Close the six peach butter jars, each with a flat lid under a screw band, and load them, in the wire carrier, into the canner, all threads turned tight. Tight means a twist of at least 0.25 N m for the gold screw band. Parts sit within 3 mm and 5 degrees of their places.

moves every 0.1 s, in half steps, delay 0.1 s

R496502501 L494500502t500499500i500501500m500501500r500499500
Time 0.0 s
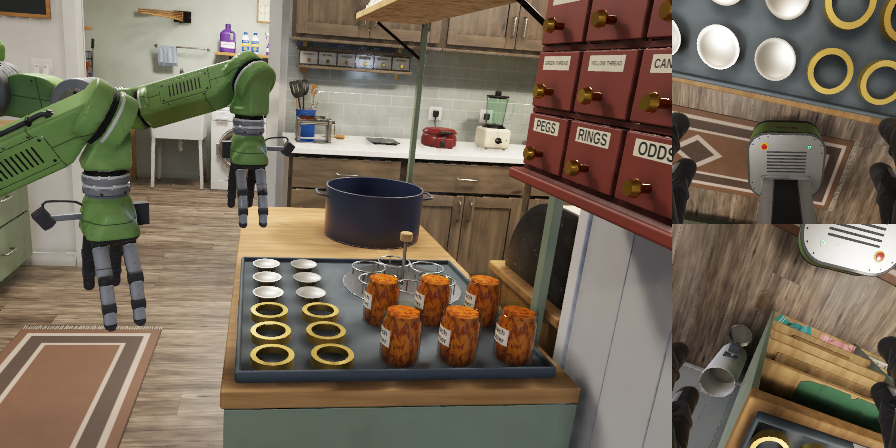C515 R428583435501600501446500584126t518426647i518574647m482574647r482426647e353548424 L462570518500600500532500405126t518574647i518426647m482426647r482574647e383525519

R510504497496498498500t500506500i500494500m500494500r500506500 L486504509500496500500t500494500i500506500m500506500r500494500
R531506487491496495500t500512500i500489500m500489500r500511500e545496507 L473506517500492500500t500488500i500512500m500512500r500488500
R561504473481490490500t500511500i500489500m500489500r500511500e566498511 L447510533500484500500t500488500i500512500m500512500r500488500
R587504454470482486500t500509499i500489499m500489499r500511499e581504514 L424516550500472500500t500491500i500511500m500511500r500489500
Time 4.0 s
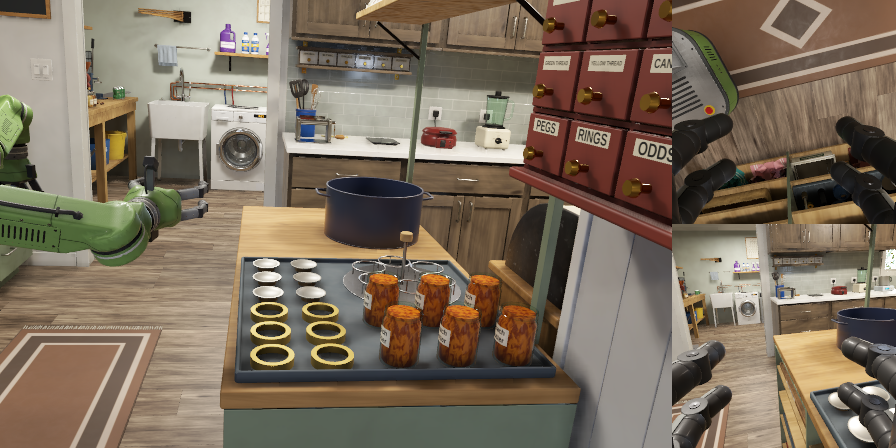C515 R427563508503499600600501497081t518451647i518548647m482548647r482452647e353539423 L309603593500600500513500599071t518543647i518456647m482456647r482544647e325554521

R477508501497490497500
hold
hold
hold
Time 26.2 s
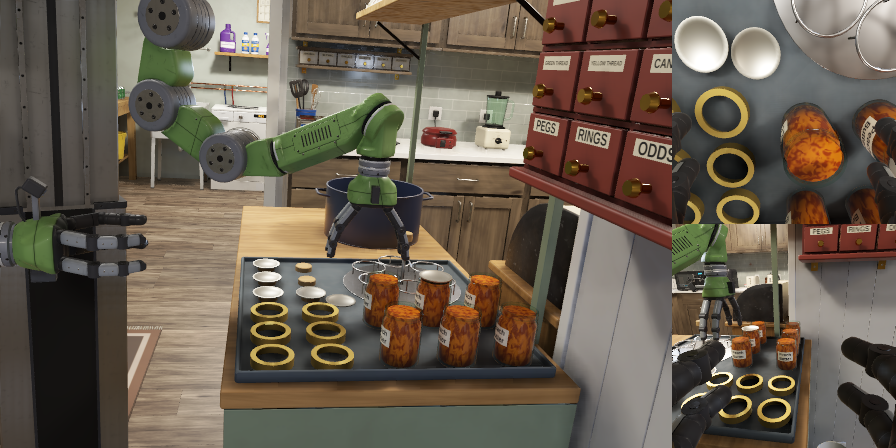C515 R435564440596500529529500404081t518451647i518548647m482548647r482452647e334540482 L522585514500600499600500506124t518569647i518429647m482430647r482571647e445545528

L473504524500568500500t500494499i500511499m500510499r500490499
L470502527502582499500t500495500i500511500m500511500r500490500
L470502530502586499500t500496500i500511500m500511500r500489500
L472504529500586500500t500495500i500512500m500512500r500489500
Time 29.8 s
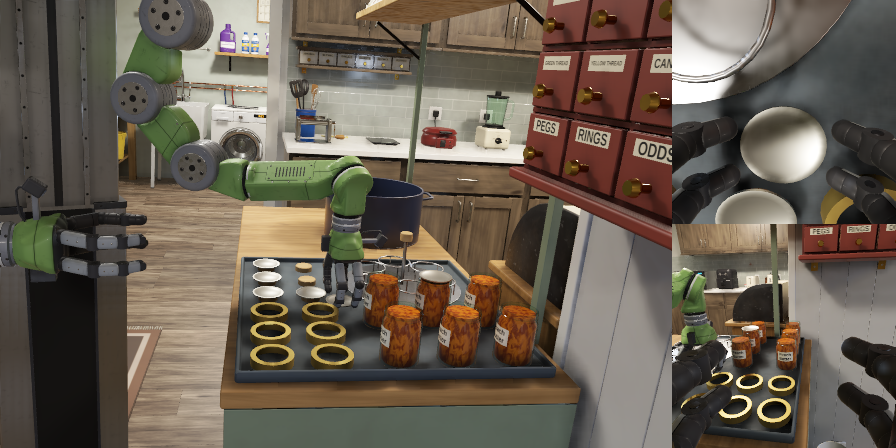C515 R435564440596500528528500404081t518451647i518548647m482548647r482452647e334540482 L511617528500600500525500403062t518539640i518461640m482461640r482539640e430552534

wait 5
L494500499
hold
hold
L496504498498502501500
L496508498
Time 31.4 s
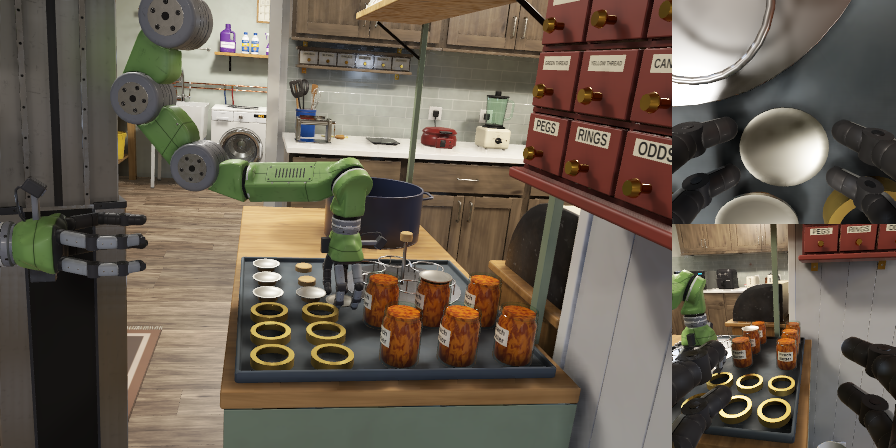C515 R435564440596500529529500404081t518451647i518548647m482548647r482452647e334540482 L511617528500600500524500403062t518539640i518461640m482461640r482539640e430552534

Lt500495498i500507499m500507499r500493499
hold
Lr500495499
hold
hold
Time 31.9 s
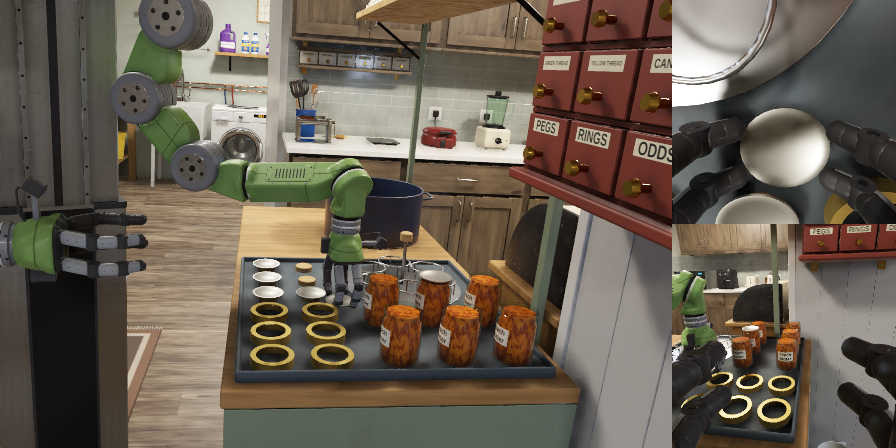C515 R435564440596500529529500404081t518451647i518548647m482548647r482452647e334540482 L511618529500600500524500403051t518534638i518467639m482468639r482533639e430552534

hold
R494502499 L496498501i500500499
Li500501499m500500499
Lr500499499
Lt500503499i500495499m500495499r500505499
Lt500501498i500496500m500496500r500504500
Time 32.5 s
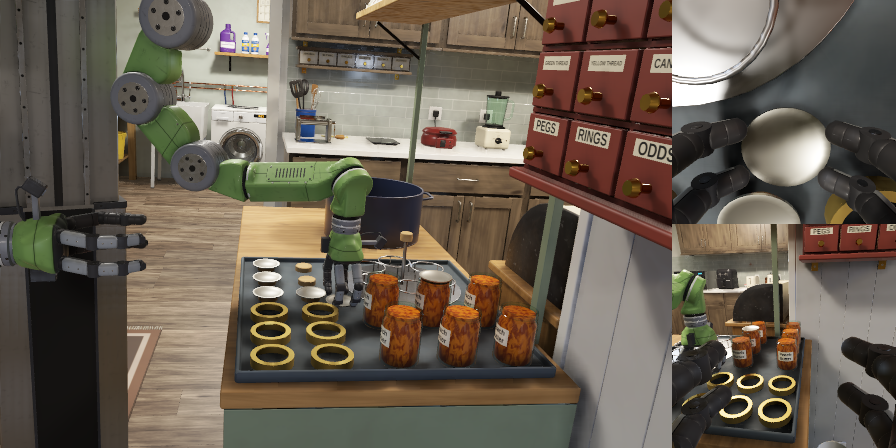C515 R435564440596500528528500404081t518451647i518548647m482548647r482452647e334540482 L511617529500600500524500403050t518534638i518468638m482468638r482532638e430552534

Lt500498498i500501499m500501499r500499499
Lt500499498i500500497m500500497r500500497
Lt500498499i500502499m500502499r500498499
Lt500498498i500503499m500503499r500497499
Lt500501500i500499500m500499500r500502500
Lt500499500i500502499m500502499r500498499
Lt500503501i500497499m500497499r500503499
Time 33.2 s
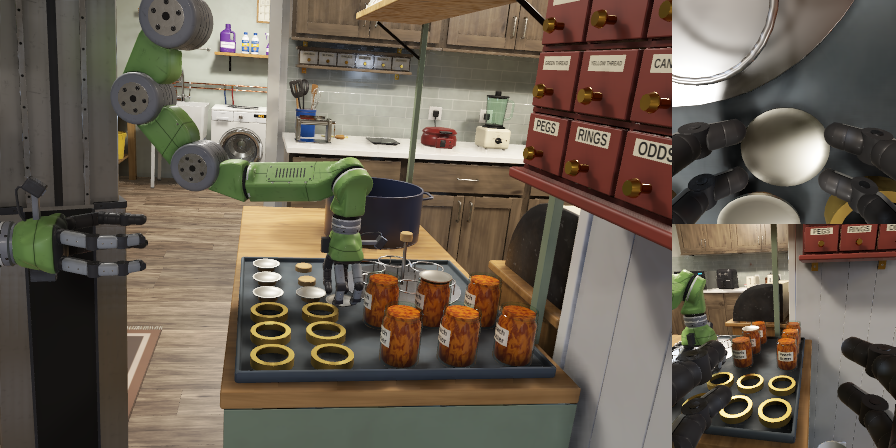C515 R435564440596500529529500404081t518451647i518548647m482548647r482452647e334540482 L511617529500600500524500403050t518534635i518467636m482467636r482533636e430552534

Lt500501500m500498499r500501499
Lr500502499
L496506498
L496510498
L496510498
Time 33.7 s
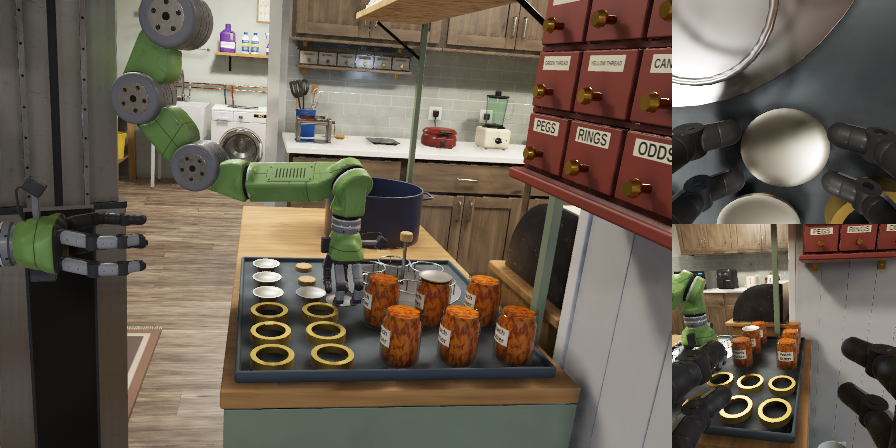C515 R435564440596500529529500404081t518451647i518548647m482548647r482452647e334540482 L511618529500600500524500403054t518535635i518465635m482465635r482535635e430552534

hold
hold
hold
R496502495
Lt500498497i500501499m500501499r500499499
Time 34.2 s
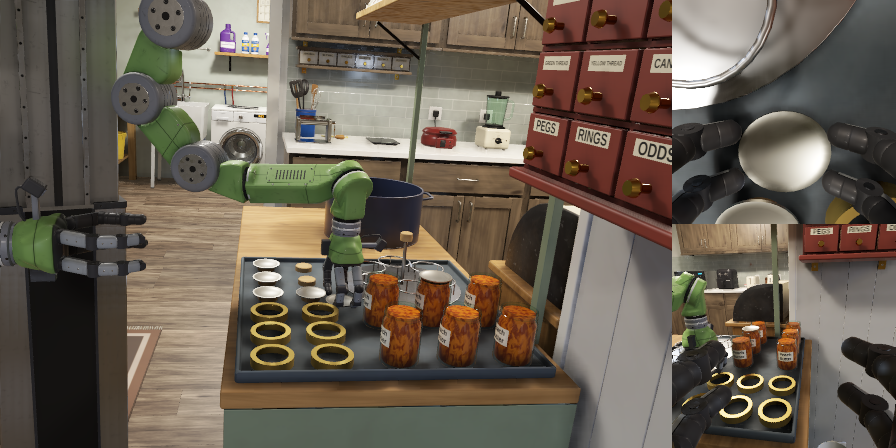C515 R435564440596500529529500404081t518451647i518548647m482548647r482452647e334540482 L511619529500600500524500403054t518535635i518465635m482465635r482535635e430553534

Lt500497498i500505499m500504499r500496499
Lt500496499i500506499m500505499r500495499
Lt500498500
hold
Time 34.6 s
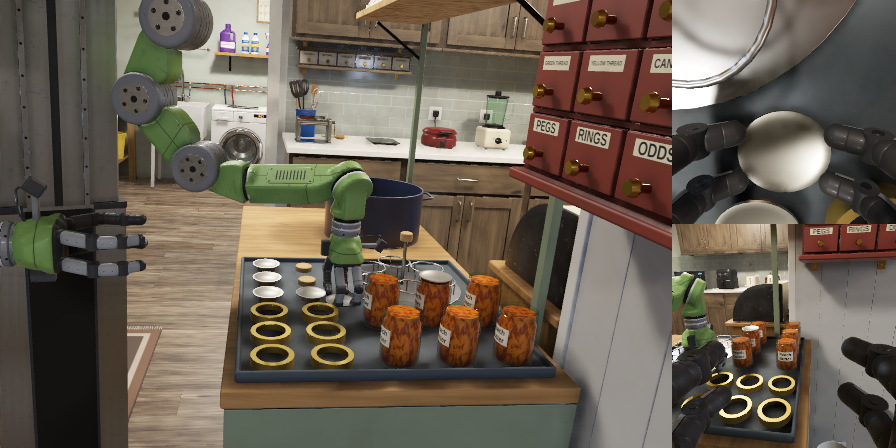C515 R435564440596500528528500404081t518451647i518548647m482548647r482452647e334540482 L511619529500600500524500403047t518532633i518469634m482468634r482532634e430553534

hold
L494504499
Lt500498499i500502499m500502499r500498499
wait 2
L496504498i500502499m500502499r500497499
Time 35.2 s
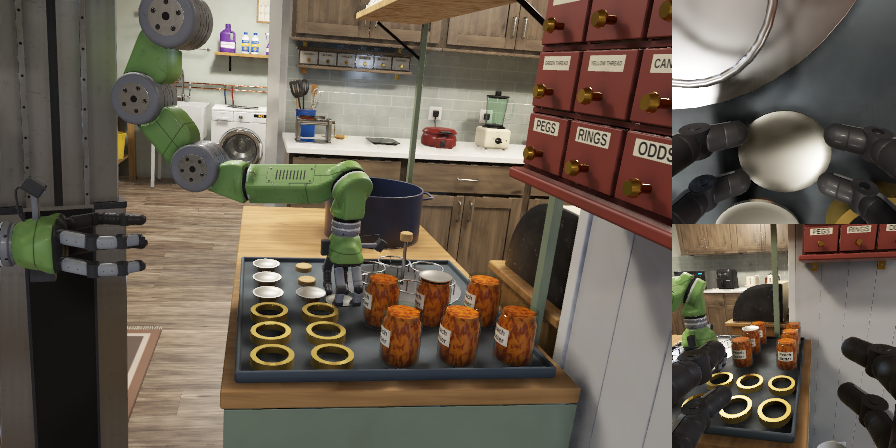C515 R435564440596500529529500404081t518451647i518548647m482548647r482452647e334540482 L511619529500600500524500403047t518532633i518469633m482469633r482531633e430553534

Lt500497499
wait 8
L494496499
L494490499
L496484498
L496482498
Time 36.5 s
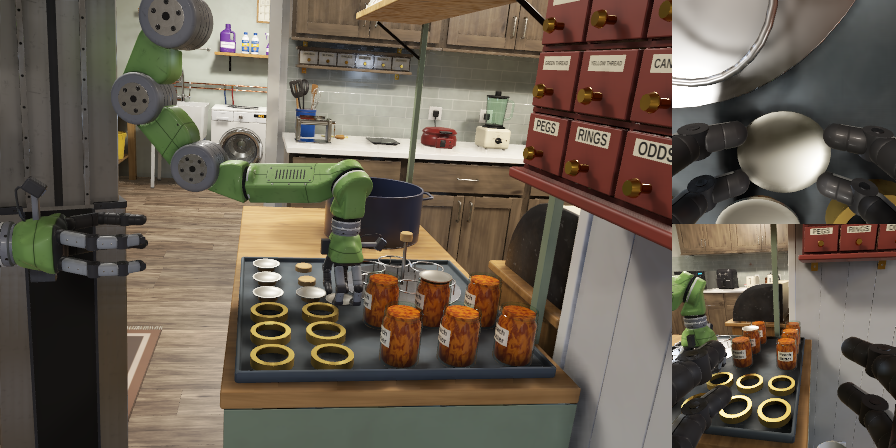C515 R435564440596500529529500404081t518451647i518548647m482548647r482452647e334540482 L511618529500600500524500403047t518532633i518469633m482469633r482531633e429552534

L496482498
L494486499
L494492499
hold
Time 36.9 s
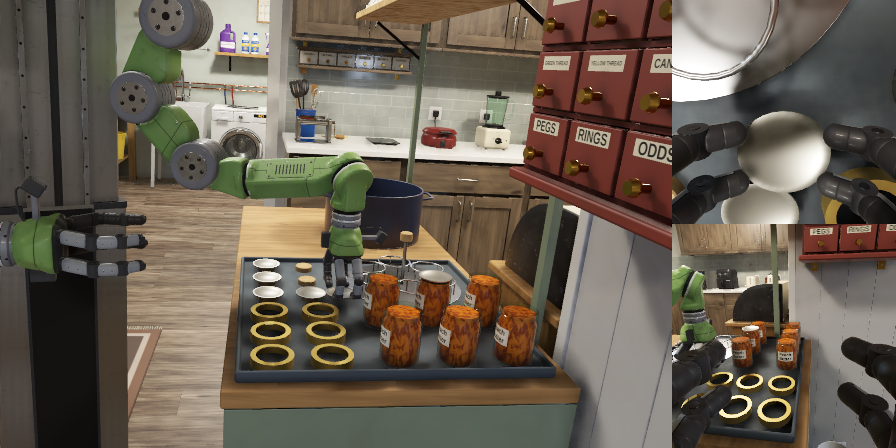C515 R435564440596500528528500404081t518451647i518548647m482548647r482452647e334540482 L511614529500600500524500403047t518532633i518469633m482469633r482531633e429551534

L496500498
hold
L496498498
L496486498
L497466497
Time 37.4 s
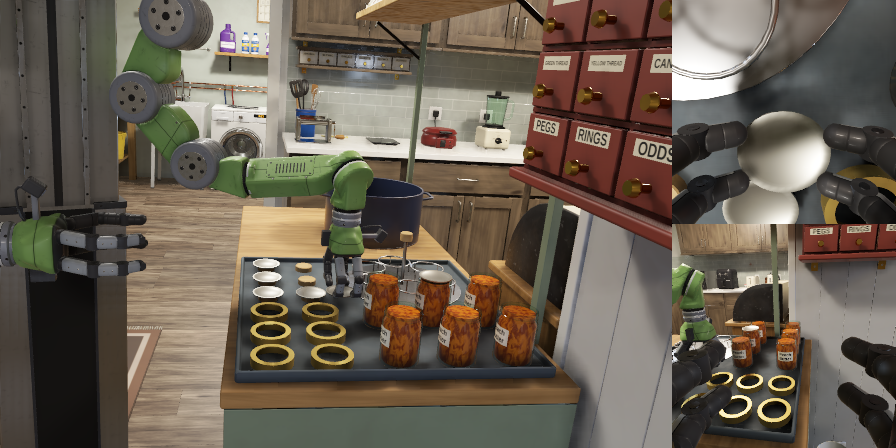C515 R435564440596500529529500404081t518451647i518548647m482548647r482452647e334540482 L511613529500600500524500403047t518532633i518469633m482469633r482531633e429551534

L502438490
L508414481501502502500
L513402471
L521402462501502502500
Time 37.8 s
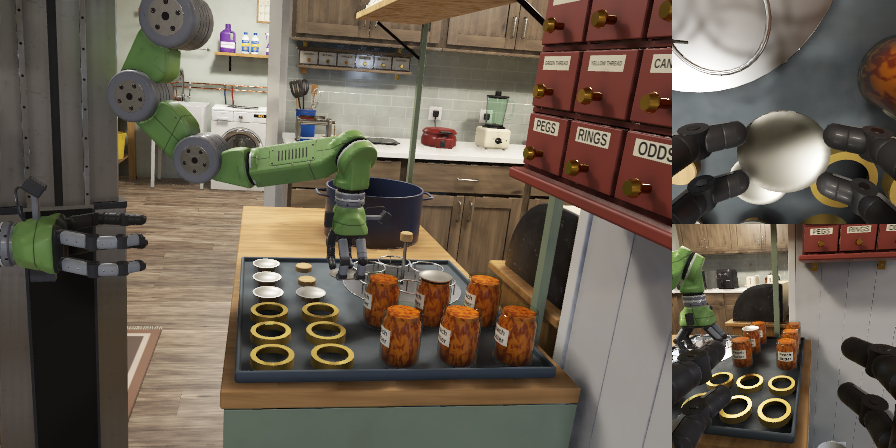C515 R435564440596500529529500404081t518451647i518548647m482548647r482452647e334540482 L513598526500600500523500403046t518532633i518469633m482469633r482531633e433545533

L537426444
L548456427500502500500
L550476425500502500500
L542488434500502500500
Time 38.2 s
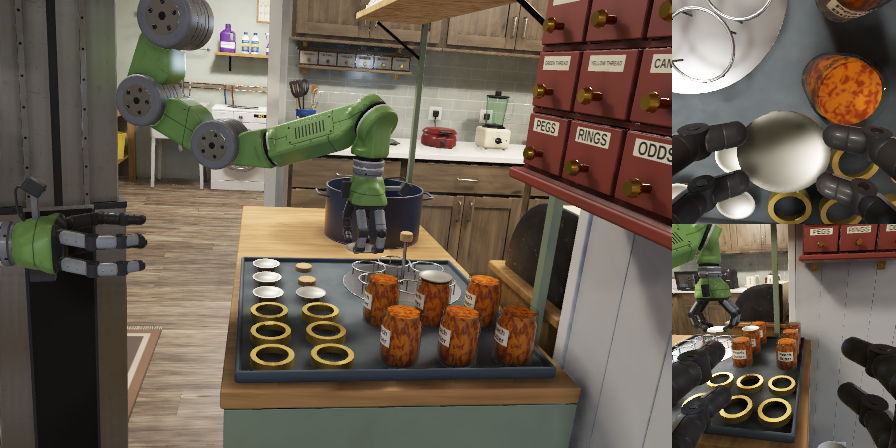C515 R435564440596500528528500404081t518451647i518548647m482548647r482452647e334540482 L522584513500600500522501402046t518532633i518469633m482469633r482530633e446538527

L527494454
L514496473
L501496489
L496498498
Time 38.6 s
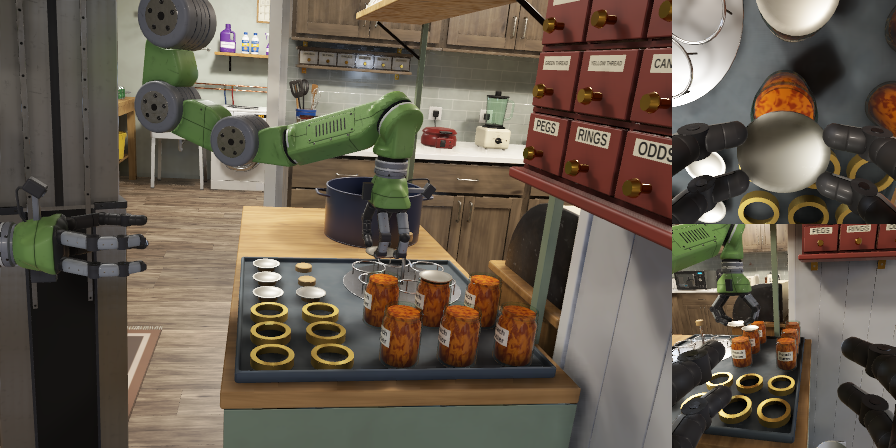C515 R435564440596500528528500404081t518451647i518548647m482548647r482452647e334539482 L529583504499600501521501402046t518532633i518469633m482469633r482530633e452536524

hold
R496502498
hold
hold
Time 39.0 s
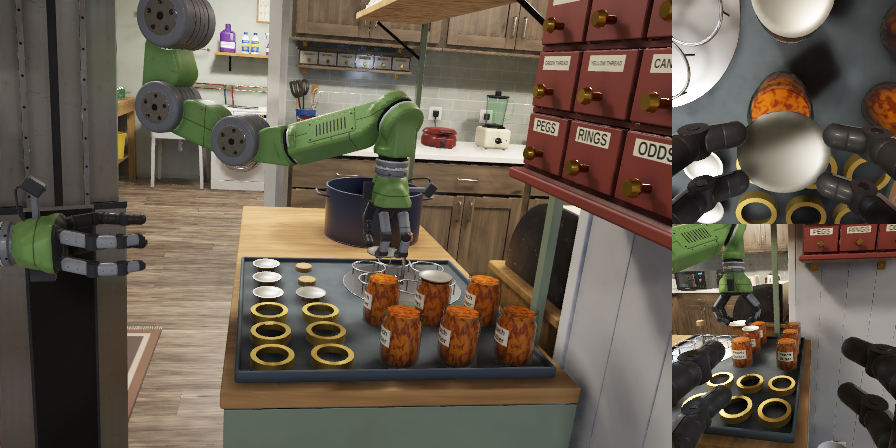C515 R435564440596500528528500404081t518451647i518548647m482548647r482452647e334540482 L529583504500600500522500402046t518532633i518469633m482469633r482530633e452536524

L499512506499504498500
L505526509499506498500
L502544506
L498554501
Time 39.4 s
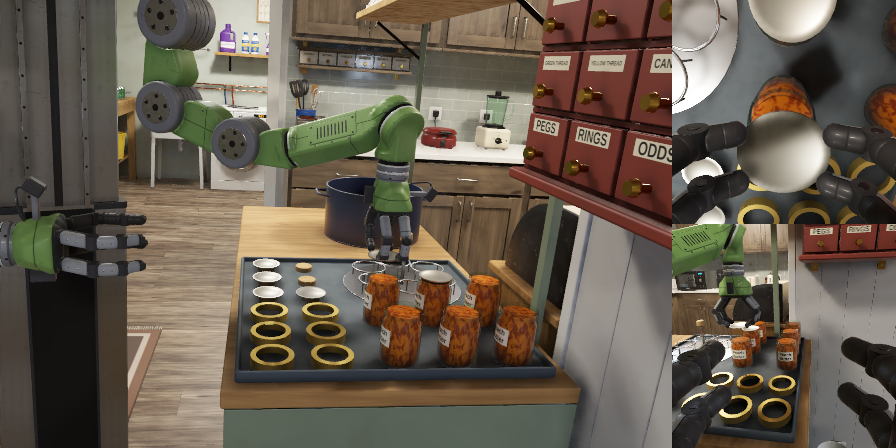C515 R435564440596500528528500404081t518451647i518548647m482548647r482452647e334539482 L530587506500600500519500402046t518532633i518469633m482469633r482530633e453539524

L496542501
L494522499
L494510499
L493506501
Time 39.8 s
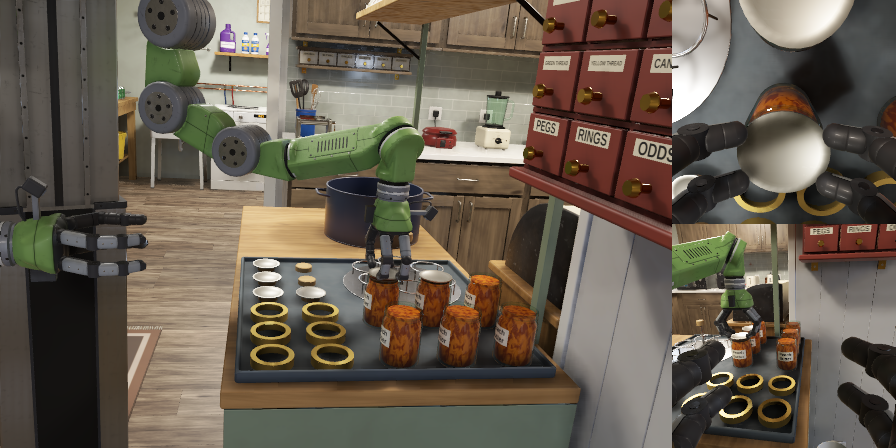C515 R435564440596500528528500404081t518451647i518548647m482548647r482452647e334539482 L531594506500600500519500402046t518531633i518469633m482469633r482530633e452542525

L493504501
L494504499
L494504499
hold
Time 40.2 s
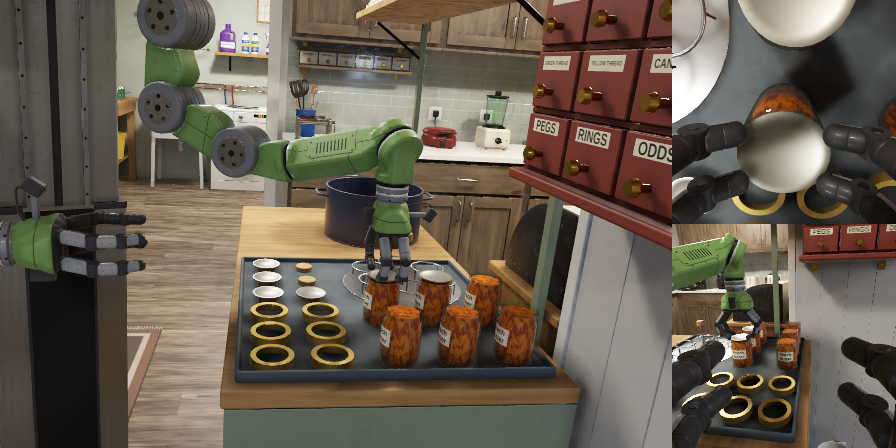C515 R435564440596500529529500404081t518451647i518548647m482548647r482452647e334539482 L531595506500600500519500402046t518531633i518469633m482469633r482530633e452542525

hold
Lt500498499i500502499r500498499
Lt500500499i500500501m500500501r500501501
Lt500503502i500497502m500497502r500504502
Lt500504503i500496503m500496503r500505503
Li500495503m500495503r500505503
Li500495503m500495503r500503501
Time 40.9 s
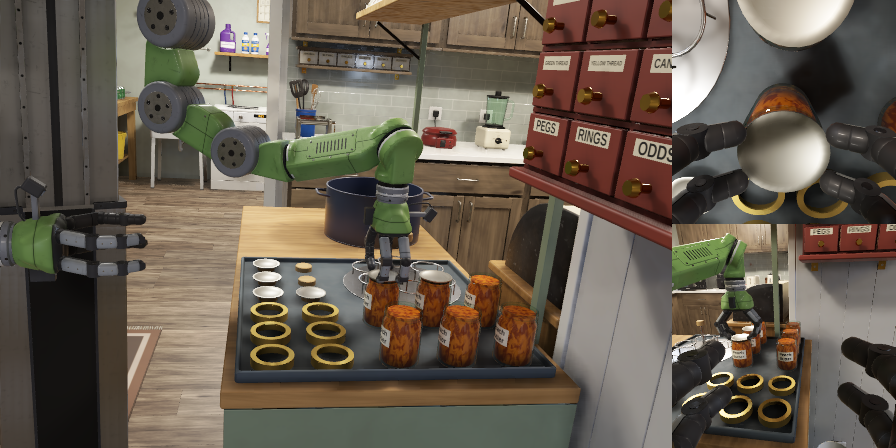C515 R435564440596500528528500404081t518451647i518548647m482548647r482452647e334540482 L531595505501600500519500402051t518535635i518468634m482468634r482534635e452542525

L494496502501502502500i500494502m500495502r500501500
L494478502m500495502
L494464499i500498501m500498501
L494460499i500501500m500501500
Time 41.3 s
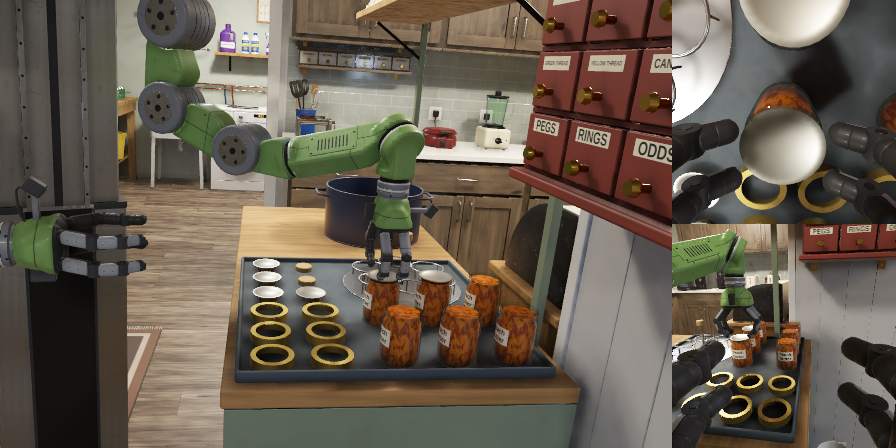C515 R435564440596500529529500404081t518451647i518548647m482548647r482452647e334540482 L531590506500600500518500402057t518535636i518462636m482463636r482536635e453540524

L492472499i500502499
L492488499
L494498499m500501499
hold
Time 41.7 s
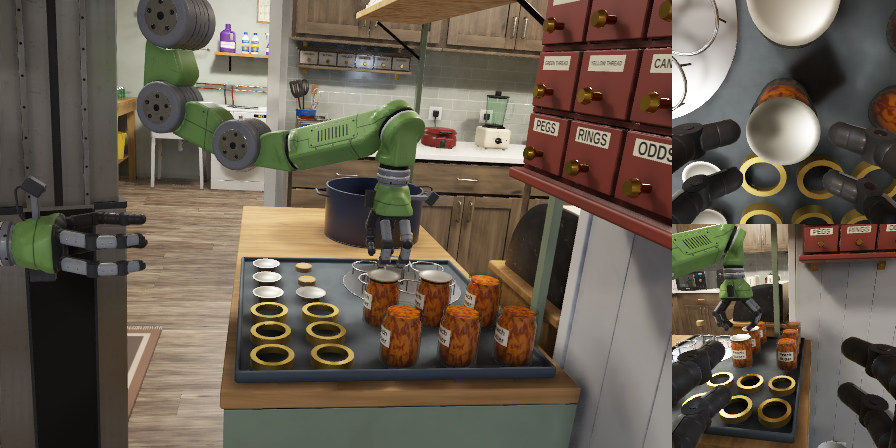C515 R435564440596500528528500404081t518451647i518548647m482548647r482452647e334540482 L530587506500600500518500402055t518535636i518464635m482464636r482536635e453538524

hold
hold
hold
Lt500505504i500495504m500495504r500505504
Lt500513509i500483510m500483510r500517510
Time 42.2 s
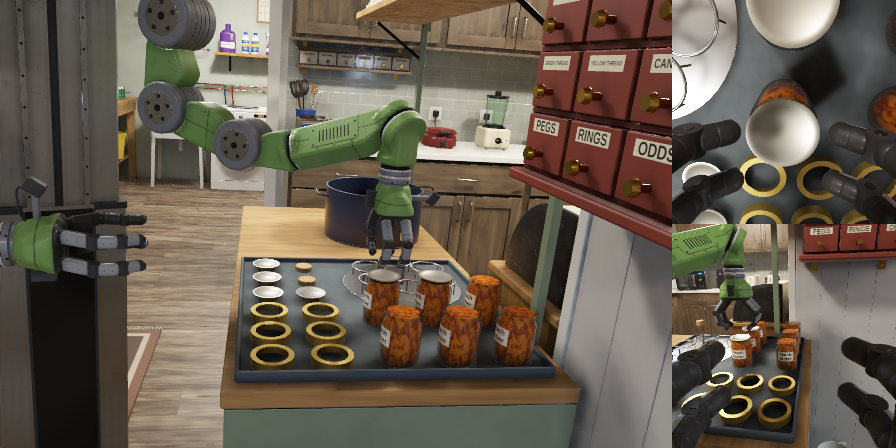C515 R435564440596500529529500404081t518451647i518548647m482548647r482452647e334539482 L531587506500600500518500402055t518536636i518464635m482465635r482536636e453538524

Lt500528511i500471512m500471512r500529511
Lt500531507i500473508m500473508r500527508
Li500478502m500478502r500522502
Lt500512499
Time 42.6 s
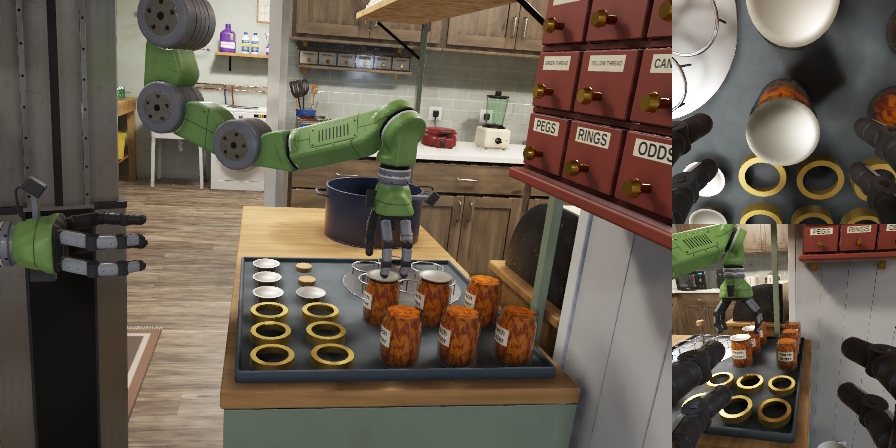C515 R435564440596500528528500404081t518451647i518548647m482548647r482452647e334540482 L530587506500600500518500402116t519567647i518434647m482435647r482566647e453538524

hold
Lt500503500m500498500
Lt500501500
L493500501500498500500t500494500i500503500m500503500r500497500
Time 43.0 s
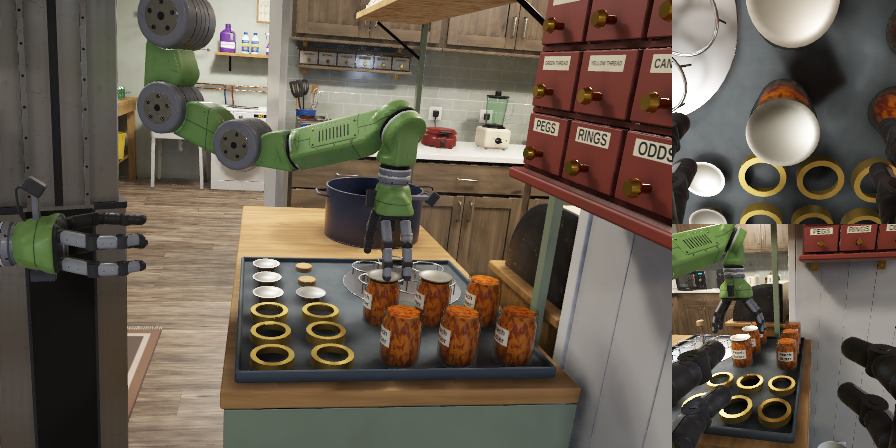C515 R435564440596500528528500404081t518451647i518548647m482548647r482452647e334540482 L530587506500600500518500402126t519575646i518426647m482426647r482574647e453538524

L483500511500486500500t500487500i500509500m500509500r500492500
L472500526500468500500t500488500i500512500m500512500r500488500
L453500549500440500500t500490500i500511500m500511500r500489500
L436502571500416500500t500494500i500511500m500511500r500489500
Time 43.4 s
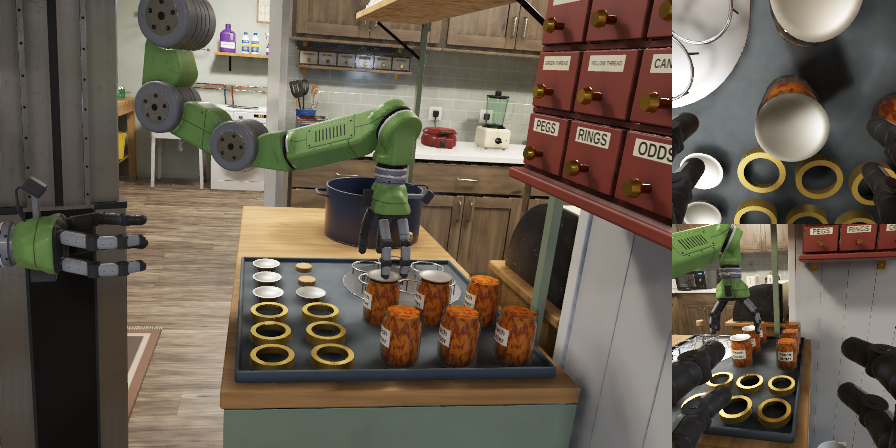C515 R435564440596500529529500404081t518451647i518548647m482548647r482452647e334540482 L527586509500600500535500406110t519562647i518436647m482436647r482564647e448540527

L427502581503404500500t500495500i500511500m500511500r500489500
L425504582501400502500t500496500i500511500m500511500r500489500
L428510580501398502500t500495500i500511500m500511500r500489500
L430520578503398503500t500493500i500511500m500511500r500489500
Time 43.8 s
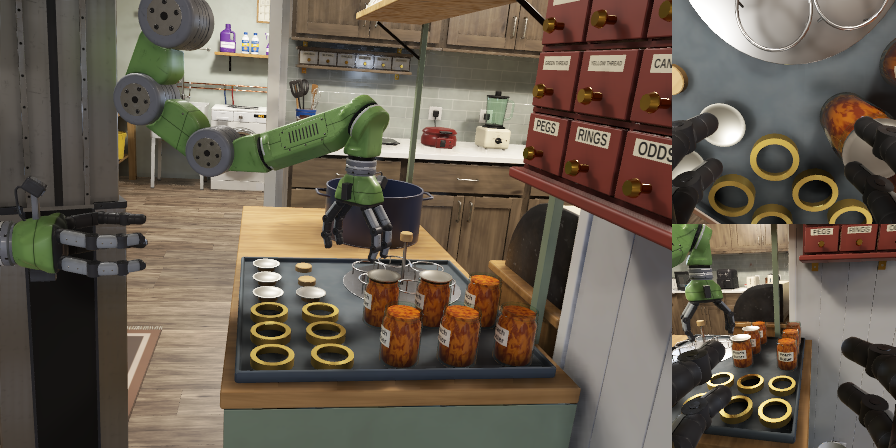C515 R435563440596500529529499404081t518451647i518548647m482548647r482452647e334540482 L513586527501600499589499453090t519555647i518449647m482449647r482551647e432546534

L433528579503398503500t500492500i500504500m500504500r500496500
L434534577501400502500t500492500i500504500m500504500r500496500
L426536574501400502500t500492500i500502500m500503500r500497500
L416536571501400502500t500497500i500511499m500511499r500489499
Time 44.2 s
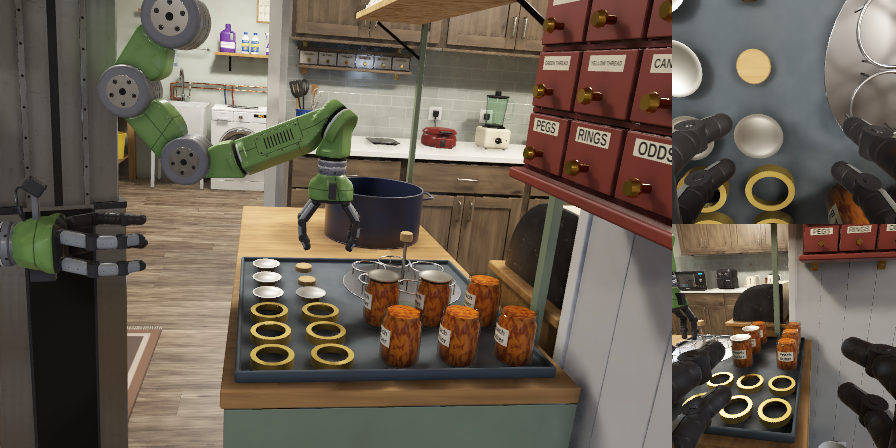C515 R435564440596500529529500404081t518451647i518548647m482548647r482452647e334540482 L501591542500600500598500518075t519547647i518456647m482456647r482544647e422551536

L415536570501400502500t500502500i500502500m500501500r500499500
L417536566501400502500t500498500m500499500r500501500
L419538562501402502500
L426536558503404503500
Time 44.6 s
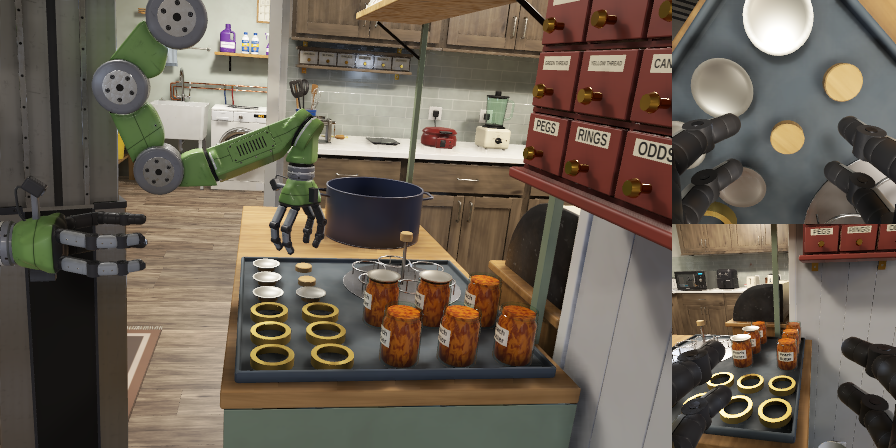C515 R435564440596500529529500404081t518451647i518548647m482548647r482452647e334540482 L483598557501600499559500581068t519545647i518461647m482460647r482540647e407556533

L436534548503414503500
L447530539503428500500
L460522527503450500500
L474514516501470502500
